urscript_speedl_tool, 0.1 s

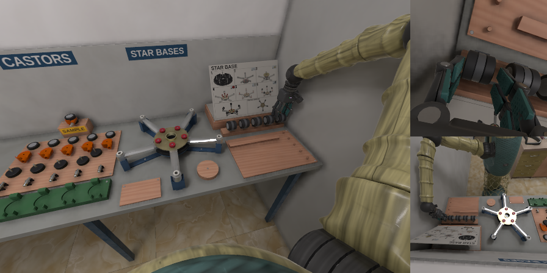R 434 531 804, 0 100 5, -97 1 -25, 56. Base. Head -24 42. Camera 625, 0 66 75, 100 0 0

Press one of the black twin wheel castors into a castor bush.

speedl(in_tool([0.001, -0.017, 0.096, -0.03, 0.01, 0.00]), a=5)
rq_move(127)
set_base([0.000, 0.000, 0.00])
set_head([0.00, 0.00])
